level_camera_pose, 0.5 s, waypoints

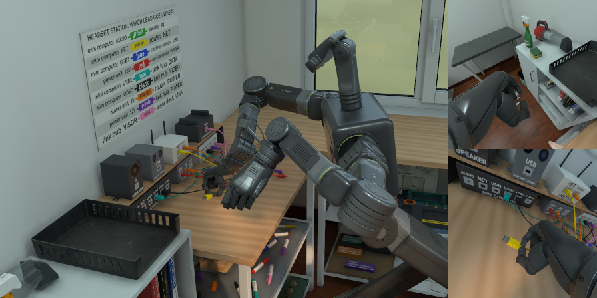R -90 869 1671, -14 98 -15, -74 0 67, 0, tips 18 38 106, 19 52 108, 6 45 63, -10 43 56, -22 42 51. L -14 639 1179, -34 91 23, 57 0 82, 7, tips 17 -31 107, 18 -62 108, 6 -43 74, -10 -40 66, -22 -39 60. Base. Camera 907, -2 38 92, 100 6 0
R477717668486598485426500567000t500500500i500500500m500500500r500500500l500500500 L497660545466591523557500582007t500500500i500500500m500500500r500500500l500500500 B500500500

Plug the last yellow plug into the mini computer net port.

R473717668484597485432500573000t502514491i503487491 L497660545466591523557500582006
